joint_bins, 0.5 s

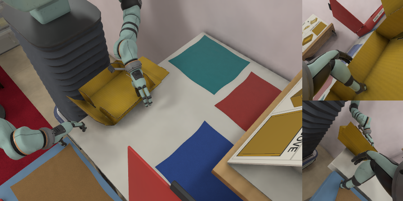R joints 47 60 -72 74 -59 61 64, 442 -257 27, -1 19 -98, 2 98 19, 66, tips 12 0 105, 18 78 106, 3 78 105. L joints 23 15 -44 91 -3 -53 63, 507 22 33, 40 -12 -91, -87 26 -41, 71, tips 13 6 102, 18 -77 105, 3 -77 105. Torso joints 314. Base. Camera 915 -334 780, -42 41 -81, 71 71 -1

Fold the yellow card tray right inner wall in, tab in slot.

128 128 128 128 128 128 128 208 128 128 128 128 128 128 128 128 128 137 119 135 112 132 122 130 204 128 122 130 128 128 128 128 128 128 128 128 128 128
